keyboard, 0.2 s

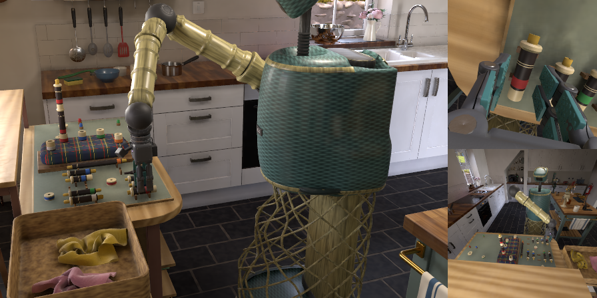R -256 680 1429, 1 100 1, -34 0 94, 43. Base. Camera 741, 0 36 93, 100 -1 0

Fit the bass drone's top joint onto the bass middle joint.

> d1 f10
